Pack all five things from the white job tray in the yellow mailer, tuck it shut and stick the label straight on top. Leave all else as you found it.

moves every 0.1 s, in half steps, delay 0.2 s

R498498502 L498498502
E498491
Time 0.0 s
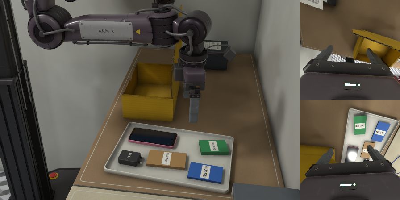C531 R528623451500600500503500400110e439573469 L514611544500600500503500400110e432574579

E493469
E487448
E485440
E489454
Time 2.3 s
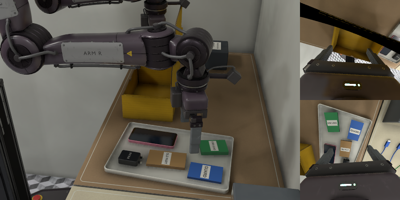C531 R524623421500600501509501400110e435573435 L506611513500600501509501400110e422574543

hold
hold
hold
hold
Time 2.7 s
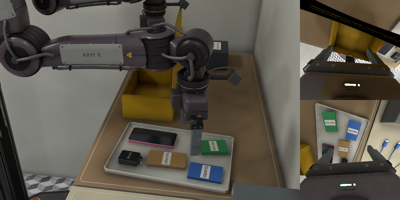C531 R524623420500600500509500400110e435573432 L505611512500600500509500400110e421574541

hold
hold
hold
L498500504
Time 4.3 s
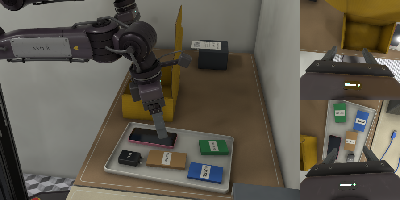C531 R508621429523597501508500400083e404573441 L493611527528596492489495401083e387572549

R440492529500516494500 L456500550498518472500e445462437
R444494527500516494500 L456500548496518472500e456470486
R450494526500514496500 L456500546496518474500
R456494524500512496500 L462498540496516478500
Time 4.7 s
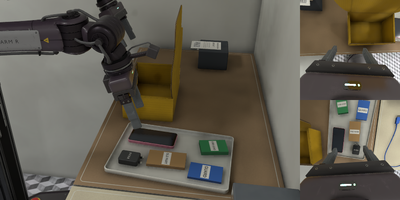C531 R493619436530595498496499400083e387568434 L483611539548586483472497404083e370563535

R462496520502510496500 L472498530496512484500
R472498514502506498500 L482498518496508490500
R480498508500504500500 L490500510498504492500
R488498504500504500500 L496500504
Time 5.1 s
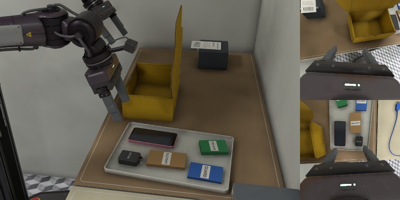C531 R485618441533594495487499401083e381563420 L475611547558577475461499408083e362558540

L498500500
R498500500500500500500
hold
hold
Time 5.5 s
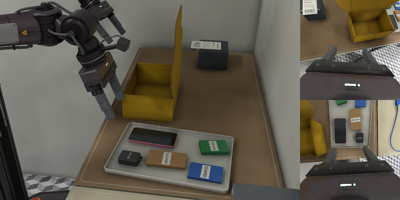C531 R481617443534594494483500401083e381561415 L473611549561574472459500409083e361557541

hold
R508506482500502506489
R518516468502504512500
R532526480504506516500
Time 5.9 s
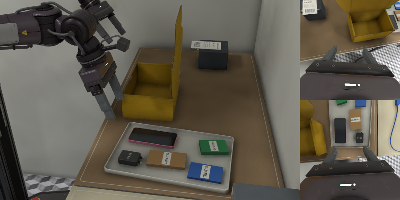C531 R481618443534594494483500401083e381561415 L473611549561574472459500409083e361557540

R548530504504508518500
R564530531504506518500
R568528549502506516500
R562528553502504512500
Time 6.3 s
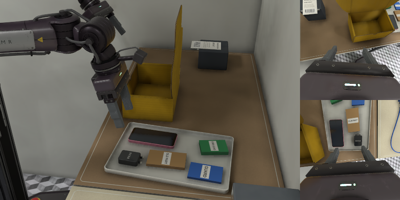C531 R486622439524597495480500402072e389568425 L473611549561574472459500409083e361557540

R550530548502504508500
R526532530502502504500
R504530510
R496518502
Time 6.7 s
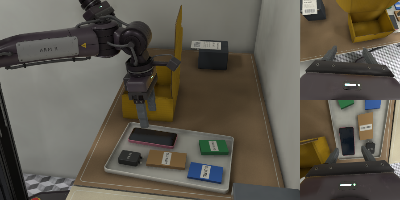C531 R502630450513599496475499403072e410574428 L474611549561574472459500409083e361557540

hold
hold
hold
hold
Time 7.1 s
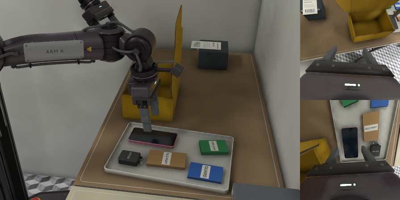C531 R503634452512599497475500403072e411574432 L473611549561574472459500409083e360557540

hold
hold
R496498498
hold
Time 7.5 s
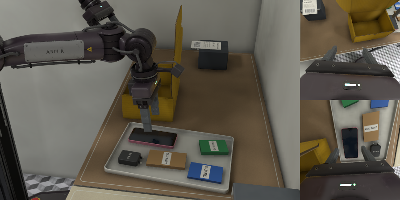C531 R503634452512599497475500403072e411574432 L473611549561574472459500409083e361557540

R498498498
hold
hold
R498514498
R500530498
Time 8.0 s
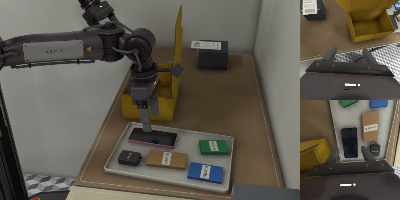C531 R503634451512599497475500403072e411574432 L473611549561574472459500409083e360557540

R498536498
R500534498
R498528500
R498522500500502500500
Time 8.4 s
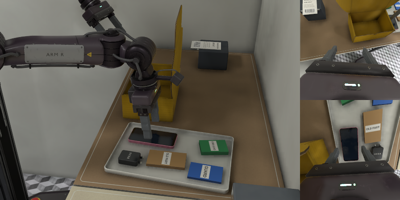C531 R503639451512599497475500403072e410574435 L473611549561574472459500409083e360557540

R498520498
R500516498
R498510500
R498502500
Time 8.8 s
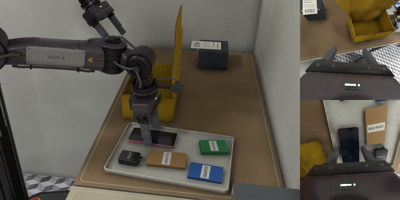C531 R503645451512599496475500403072e411574438 L473611549561574472459500409083e360557540

hold
R498498498500500500496
hold
hold
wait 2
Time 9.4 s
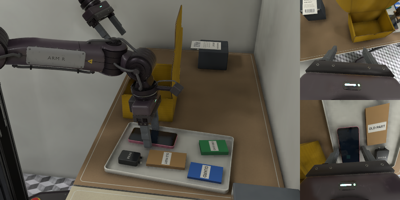C531 R503647451512599496475500403072e411574438 L473611549561574472459500409083e360557540

R498498500500500500496
hold
R500500500500500500496
hold
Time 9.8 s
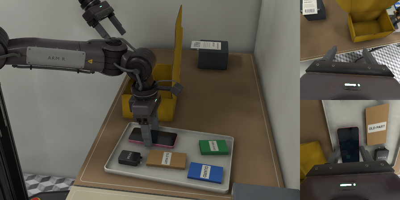C531 R503646451512599496475499403064e411574438 L473611549561574472459500409083e360557540

R498500500500500500496
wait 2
R498496498
R498480498
R500462500500498500500
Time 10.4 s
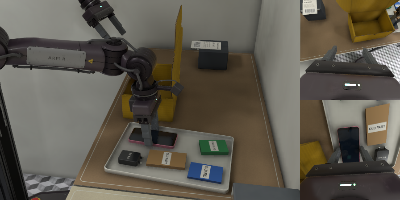C531 R503646451512599496475499403062e411574438 L473611549561574472459500409083e361557540

R498456500500486500500
R496456500500476498500
R492456504500470498500
R488456508500468498500
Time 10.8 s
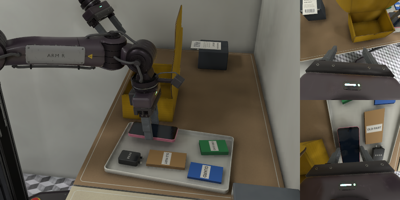C531 R503640451512599497479499402062e410574435 L473611549561574472459500409083e360557540

R484460514500466498500
R478464518498466496500
R476464520498468494500
R474466518498470496500
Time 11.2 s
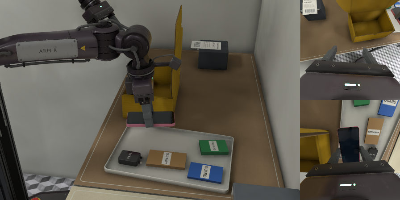C531 R501631453514599500503499400062e407574431 L473611549561574472459500409083e360557540

R478470516498472496500
R482476512500476496500
R488482510500484498500
R492488506500490498500
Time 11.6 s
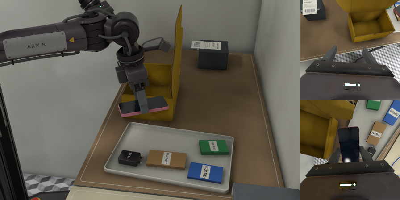C531 R496624457517599501526497404062e402572426 L473611549561574472459500409083e361557540

hold
R496498500500500500500
hold
hold
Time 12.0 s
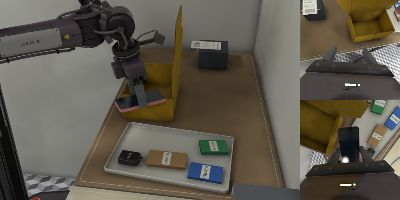C531 R494621459518598503535497406062e400572425 L473611549561574472459500409083e361557541

R484496500498492498500
R472496506496484498500
R476496520496476496500
R488496534494468494500
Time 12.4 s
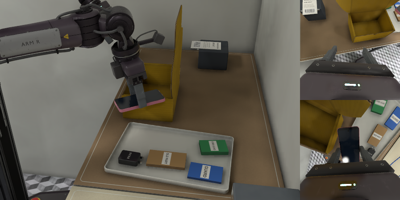C531 R493621459518598503537496407062e400571424 L473611549561574472459500409083e361557541

R502498548494464494500
R515500554494464496500
R519500556494464496500
R519498558492462494500
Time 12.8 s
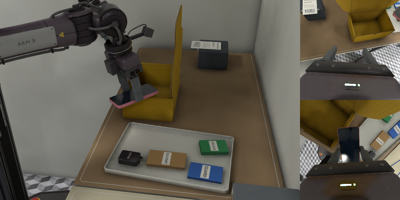C531 R490621466521598503556490418062e402571418 L473611549561574472459500409083e361557540

R517498558494462494500
R515498556494464494500
R515496556494464494500
R517498554494464494500
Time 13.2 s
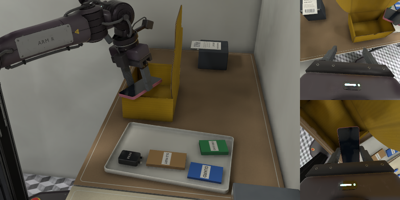C531 R495621477524597503575484435062e413573418 L473611549561574472459500409083e361557540

R517500556494464494500
R517502554494464494500
R514508546494464494500
R512518538494466498500
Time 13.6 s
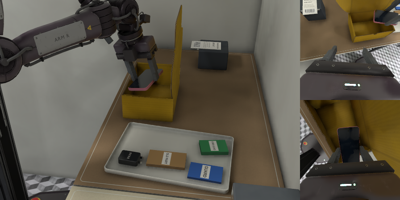C531 R499621491527596505590477463062e423574422 L473611549561574472459500409083e360557540

R508542528500480512500
R504564520504494528500
R498572512506500532500
R496568504504500528500
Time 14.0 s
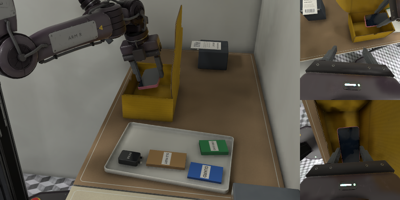C531 R502627500524597508596478485062e427574430 L473611549561574472459500409083e360557540

R496552498502500518500
R498534496502500508500
R498526496
R498522496500502500510
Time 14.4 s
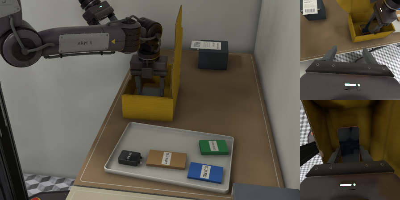C531 R502642502503599511599499485062e427574444 L473611550561574472459500409083e360557540

R498512498500502500507
hold
hold
hold
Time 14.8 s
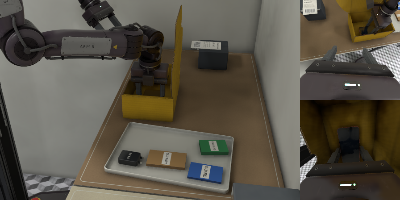C531 R502647501502599512599500484062e428574445 L473611549561574472459500409083e360557540

hold
R498494498
R498476498500500498500
R500452498500500494500
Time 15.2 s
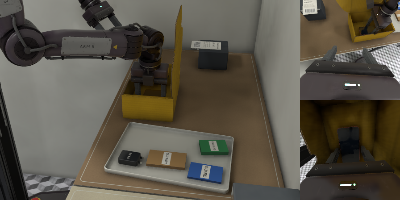C531 R502647502502599512599500484069e428574445 L473611549561574472459500409083e360557540

R502428498498498488500
R502410496496500482500
R500410486498506480500
R498424472500512484500
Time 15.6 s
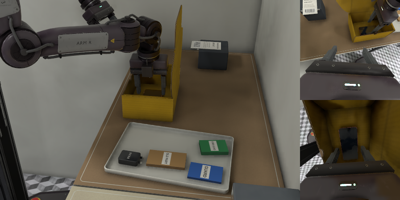C531 R503637501507599511599495485069e426574442 L473611550561574472459500409083e360557540

R494454458502522492500
R488482448504532500500
R485496440504538502500
R485500436504538502500
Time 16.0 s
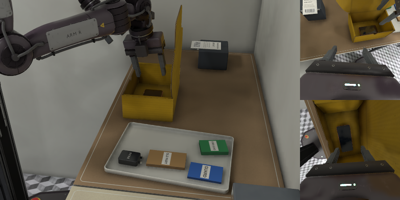C531 R503621498519598509596484478069e423575433 L473611549561574472459500409083e360557540

R485502436506536504500
R485500436506536504500
R485500436504538502500
R485502436504538502500
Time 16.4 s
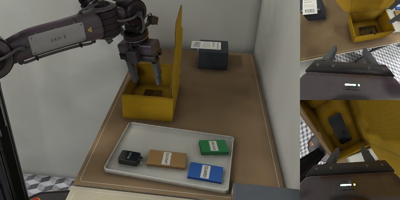C531 R499621483519598508585487449069e414574428 L473611549561574472459500409083e360557540

R487502436504536504500
R489502438504536504500
R495504440504538502500
R503506440504538502500
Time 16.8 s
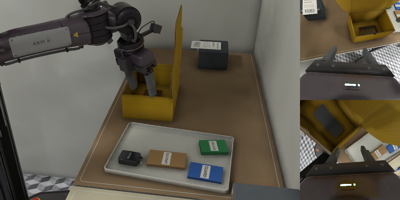C531 R497621469519598506567492426069e405573427 L473611549561574472459500409083e361557540

R509506442504536504500
R515508444502536504500
R521510444500538502500
R525510444502538502500
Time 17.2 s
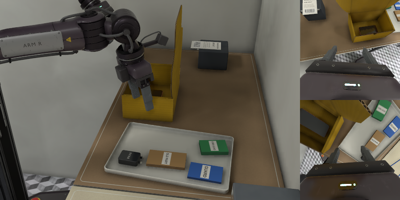C531 R497622456518598504544496410069e400572430 L473611549561574472459500409083e361557541

R529510444502536504500
R529510446502536504500
R529512446502538504500
R528512448502536504500
